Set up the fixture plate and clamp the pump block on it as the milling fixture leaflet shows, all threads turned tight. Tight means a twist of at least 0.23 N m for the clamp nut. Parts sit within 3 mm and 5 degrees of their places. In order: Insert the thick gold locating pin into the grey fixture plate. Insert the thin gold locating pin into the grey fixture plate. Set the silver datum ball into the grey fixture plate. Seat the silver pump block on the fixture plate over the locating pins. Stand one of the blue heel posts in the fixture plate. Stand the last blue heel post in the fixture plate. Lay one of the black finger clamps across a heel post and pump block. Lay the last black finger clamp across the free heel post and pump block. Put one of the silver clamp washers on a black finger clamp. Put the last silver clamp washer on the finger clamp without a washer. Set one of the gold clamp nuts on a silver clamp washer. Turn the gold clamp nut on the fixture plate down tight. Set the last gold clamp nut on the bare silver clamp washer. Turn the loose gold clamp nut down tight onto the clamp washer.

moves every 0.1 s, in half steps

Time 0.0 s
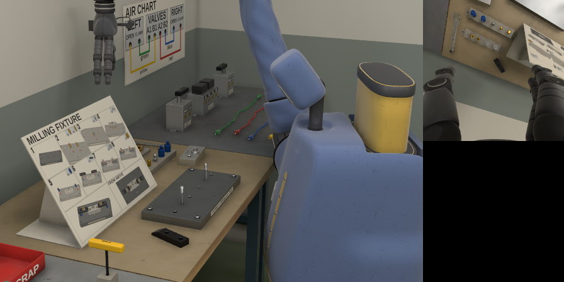C519 R421614730500600500500500400152t500408677i515590678m485590678e526544768

R502498499t500501500i500499500m500499500
R503488497500498500500t500509500i500491500m500491500
R503480497499496502500t500512500i500488500m500488500
R503482495499496502500t500511500i500489500m500489500
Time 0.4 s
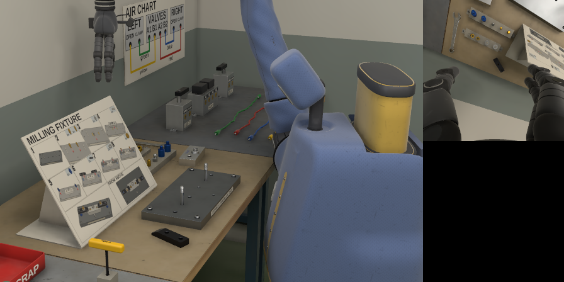C519 R421611730500600500502500400139t500418677i515580679m485580679e527543766

Rt500509499i500490499m500490499
Rt500507500i500489500m500489500
Rt500506500i500489500m500489500
Rt500506500i500489500m500489500
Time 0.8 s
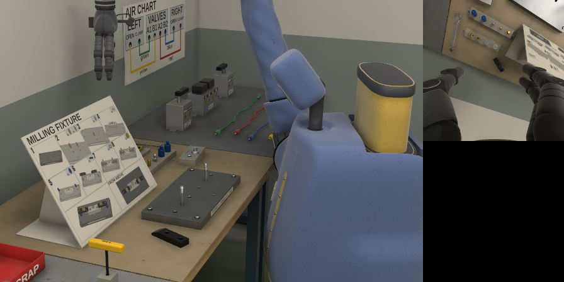C519 R421611730500600499502499400118t500427677i515567678m485567678e527543766

Rt500507500i500489500m500489500
Rt500507500i500489500m500489500
R505496495t500508500i500489500m500489500
R505494495t500508500i500489500m500489500
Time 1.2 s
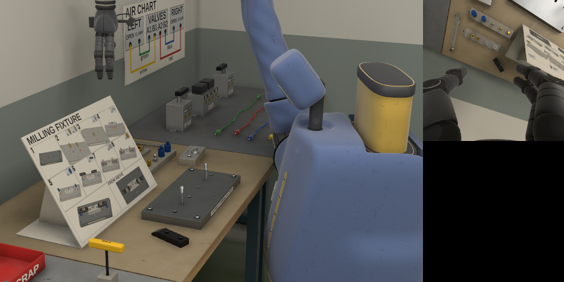C519 R421611730500600500502500400096t500436677i515554678m485554678e528543766

Rt500509500i500488500m500488500
Rt500509500i500488500m500488500
Rt500509500i500488500m500488500
R501498498t500509500i500488500m500488500
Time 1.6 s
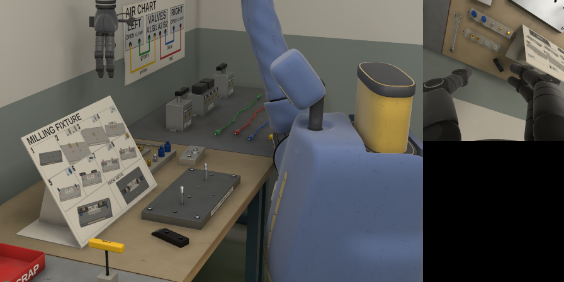C519 R421611730500600500502500400072t500446677i515541678m485541678e528543766

R497498495t500510500i500488500m500488500 B498501498
R488498491500498500500t500511500i500487500m500487500 B496503495
R483498485501496502500t500512500i500487500m500487500 B493505492
R479498484501496502500t500512500i500488500m500488500 B491506490
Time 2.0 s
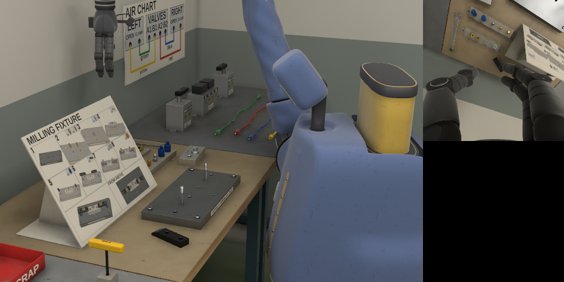C519 R421611729499600500503500400044t500459677i515526679m485526679e529543763

R481496487499496502500t500513500i500494500m500494500 B491505490
R482498489500496500500t500513500i500495500m500495500 B492504491
R487500494t500513500 B495503494
Rt500504499i500495499m500495499
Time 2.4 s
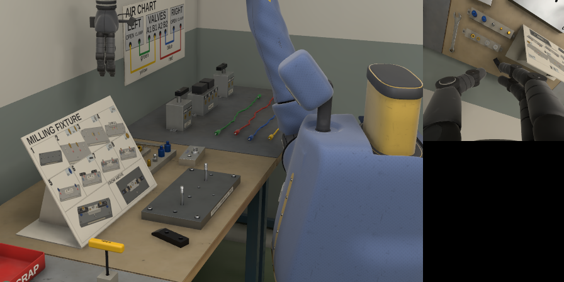C519 R421611730499600500502500400023t500474677i515520678m485520678e530544759

Rt500503500i500499500m500499500
Rt500504500
hold
Ri500501500m500501500
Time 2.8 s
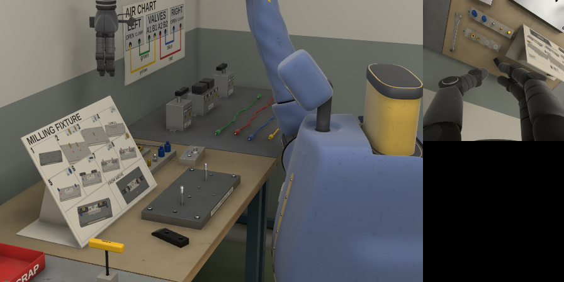C519 R421611730499600500503500400018t500478677i515519678m485519678e530544759

hold
hold
R515510492500496500500e506502522
R531526486500492500500e517506552
R552546483498478501500e526514596
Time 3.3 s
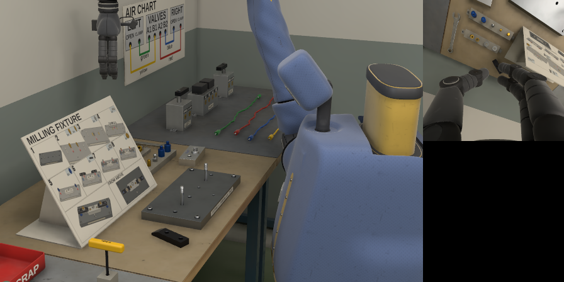C519 R424614729499600500505500400018t500479677i515519678m485519678e532544764

R567568483495460503500e529526624
R573584484493444504500
R570594480493432504500
R560602471491426502500e472566627
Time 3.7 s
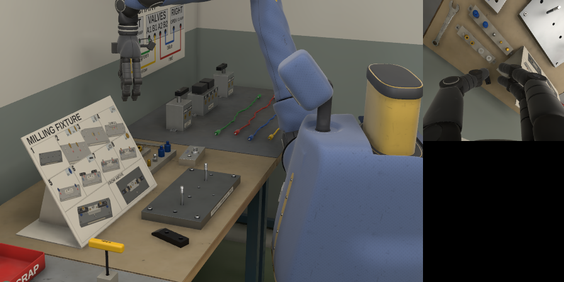C519 R439632726498600496543498410018t500479677i515519678m485519678e538551790

R547606463492424500500e449574613
R532610459490424499500e446564577
R524606450490428497500e446550546
R516596450492442498500e426558538
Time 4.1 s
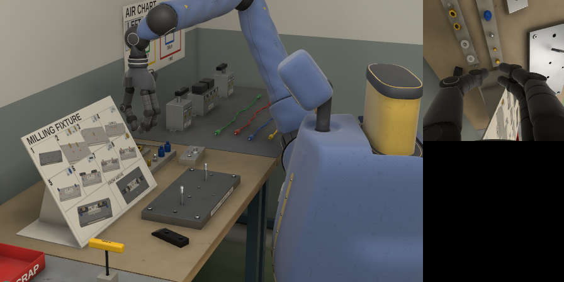C519 R446656717502600491584493446018t500479677i515519678m485520678e526563805

R507586460494456498500e423558531
R500566475494472498500e439552527
R502544486496486499500e451546526
R502524492e467536522
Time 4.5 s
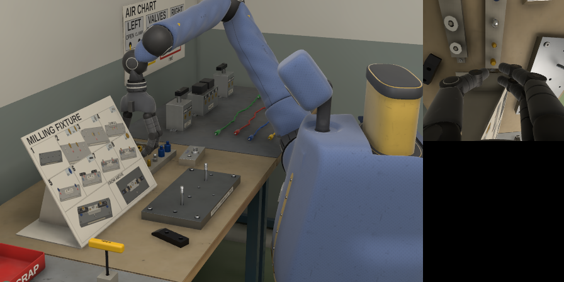C519 R447670712506599489594491466018t500479677i515520678m485520678e513573809

R501512496
R502504499
R502502499
hold
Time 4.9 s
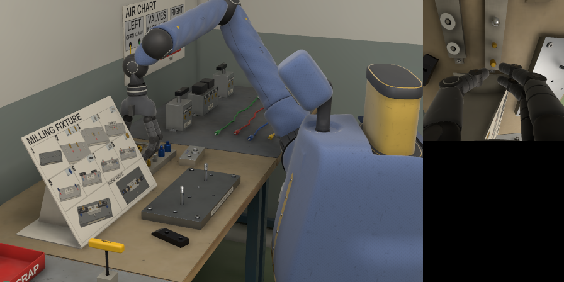C519 R447672711506599489594491466018t500479677i515519678m485520678e511575811

hold
hold
R503516497
R503536497
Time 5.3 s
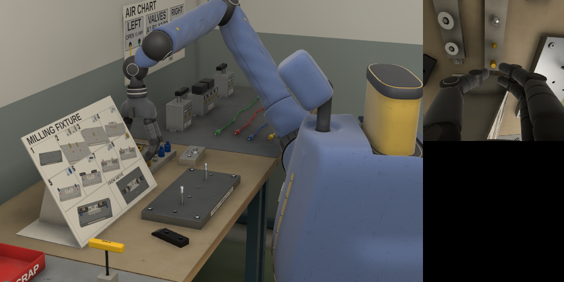C519 R447675711506599489594491466018t500479677i515520678m485520678e510576811

R501544496
R502538494
R503522495
hold
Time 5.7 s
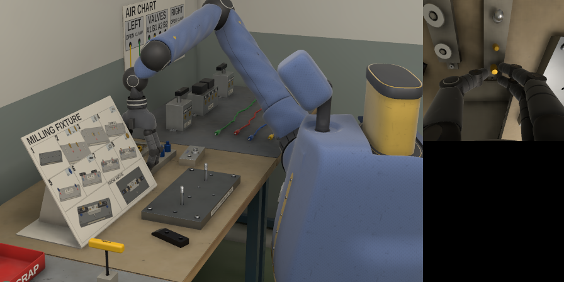C519 R447682711506599489594490466018t500479677i515519678m485520678e506579812

hold
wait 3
R500498500
hold
hold
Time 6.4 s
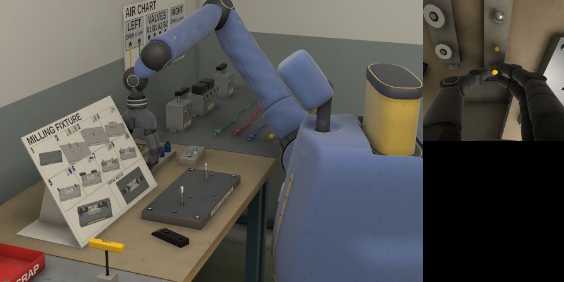C519 R447682711506599489594490466018t500479677i515519678m485520678e506579812

hold
Rt500506500i500495500m500495500
hold
Rt500506500i500495500m500494500
Rt500501499i500499500m500494500
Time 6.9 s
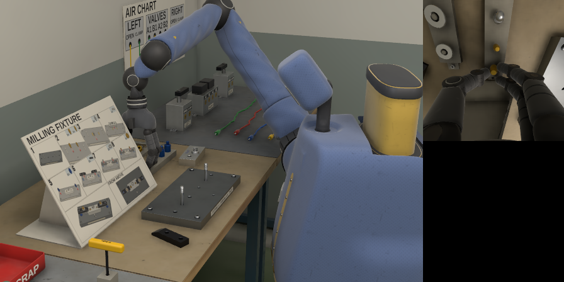C519 R447682711506599489594491466011t500482678i515516679m485514678e506579812

Rm500494500
Rm500494500
Rt500503499i500499500m500499500
Rt500507498i500496499m500499499
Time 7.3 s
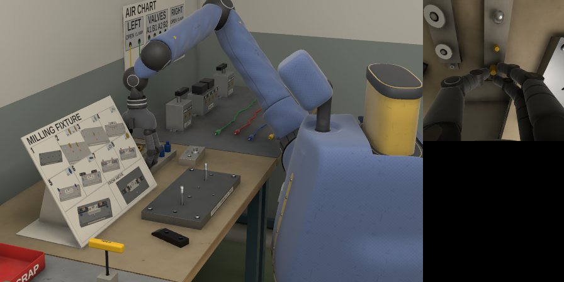C519 R447682711506599489594491466009t500481677i515516678m485509678e506579812

Rt500510497i500494498m500497498
hold
hold
hold
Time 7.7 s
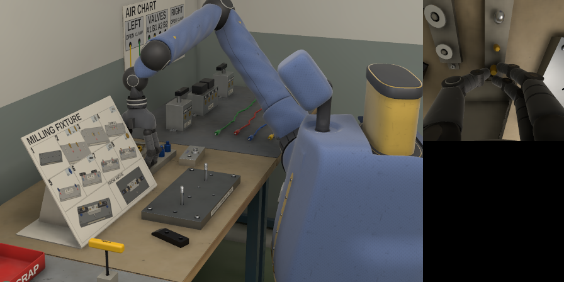C519 R447682711506599489594491466006t500482677i515515678m485507677e506579812

R503484497
R505468497e514486495
R516458494i500494498
R534456490i500492497m500499499
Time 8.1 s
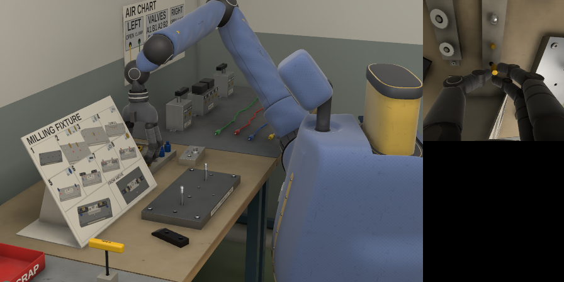C519 R449676710506599489594491466003t500485676i515516678m485506677e509577812

R563460480i500491497
R594464467e536486512
R607474450e529486506
R607480434e516488494
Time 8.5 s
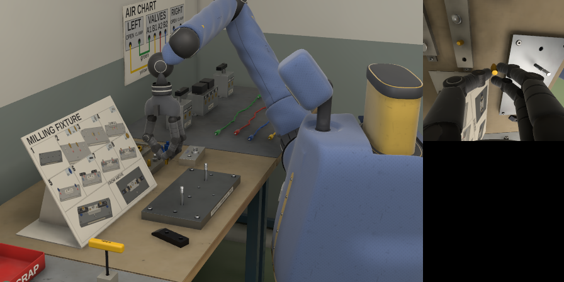C519 R469670703505599489594492466003t500485676i515516678m485505676e516573813

R593490415e494486476
R577494401e475482456
R556500387e456482434
R539506380e445484419
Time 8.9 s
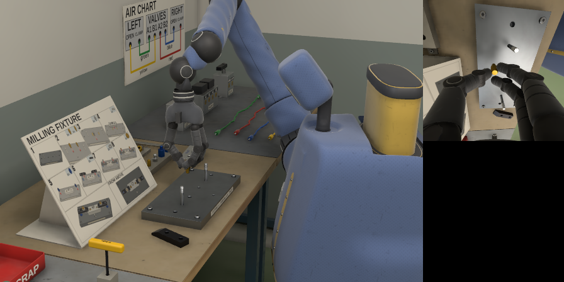C519 R484669682505599490594492466003t500485676i515516679m485505676e513568802

R521510383e440488415
R508514394e443494420
R500518423e456504442
R499516452e467508468
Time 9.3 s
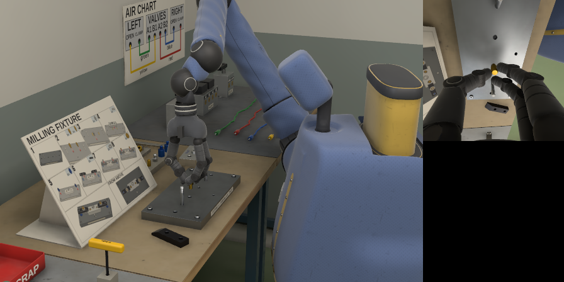C519 R486673663506599490594491466003t500485676i515516679m485505676e502565783

R498512477e478510490
R501510490e485508500
R501508496e493506504
hold
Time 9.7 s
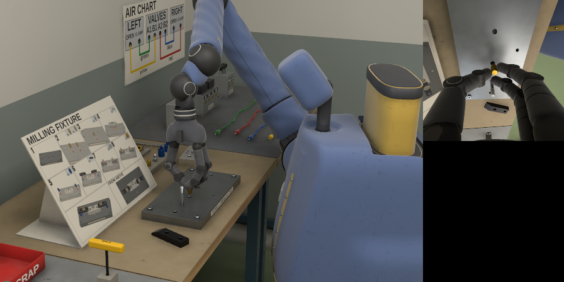C519 R485675661506599489594491466003t500485676i515516679m485505676e499566781

hold
hold
hold
R502506499499500504500
R502514501498500506500
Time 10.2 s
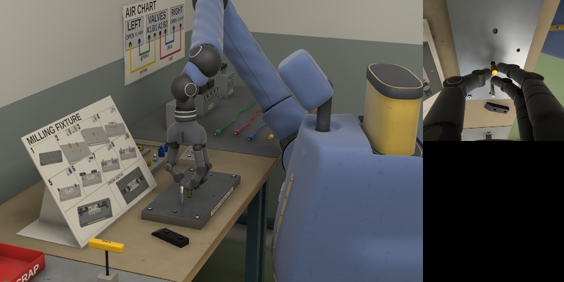C519 R485677661504599488594492467003t500485676i515516679m485505676e499566781

R502518501
R502516499
R502518499t500504498i500490496
R502518499
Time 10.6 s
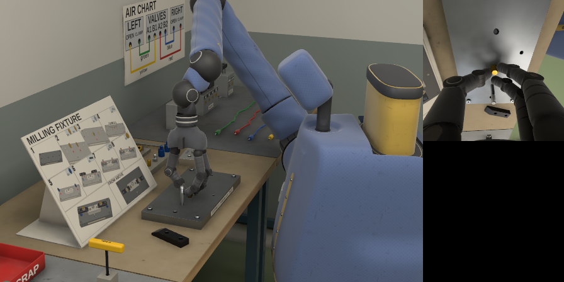C519 R485681662504599488594493466003t500485676i515515678m485505676e497567781

hold
R501502498
hold
Rt500504499i500492497
Rt500503500i500494498
Rt500501500i500498499
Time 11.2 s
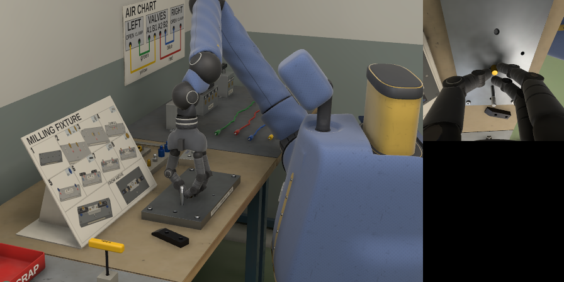C519 R485681662503599488594493466002t500485676i515515678m485505676e497568781

Rt500499500i500501500m500501500
Rt500497500i500502500m500503500
R503502497500502500500t500496500i500503500m500504500
Rt500495500i500504500m500505500
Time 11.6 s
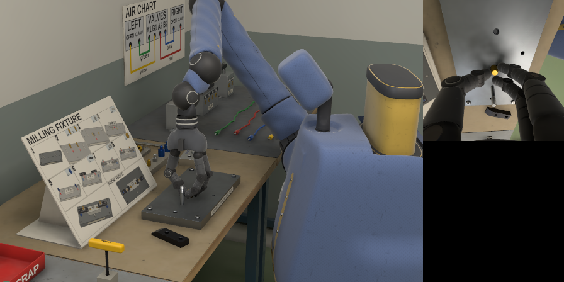C519 R485681662503599488594493466006t500484675i515517678m485508676e496568781

R501498498t500495500
R501482498t500495501i500504500e515494506
R501462502500498500500t500496501i500501500
R502450517t500499501m500506501
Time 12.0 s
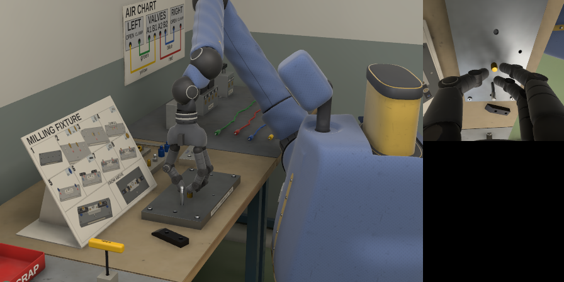C519 R485676662504599488594493467015t500479676i515521678m485511676e499566782

R496448536502500501500i500499500m500507502
R487454569504500499500i500499500m500507502e548494559
R480464596e557502573
R470474612506500500500e556508575
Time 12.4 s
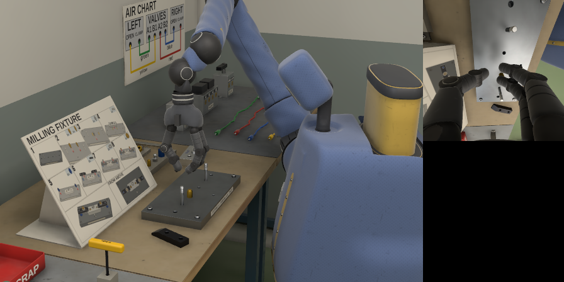C519 R481668679504599489594493466017t500479676i515520678m485518678e509566795

R460482616508500500500m500502500e551510564
R450490609509500498500e540508550
R441496604509500498500e532504536
R429502601508500500500e520504524
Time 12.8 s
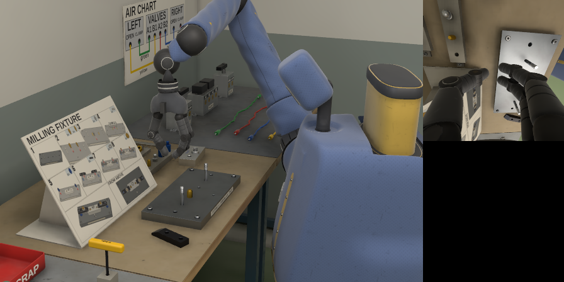C519 R469666703505600493594493466018t500479676i515520678m485520678e518568808

R424506596508500500500e511504513
R426514583510500501500e498504501
R432518567e489504495
R449520542508500502500
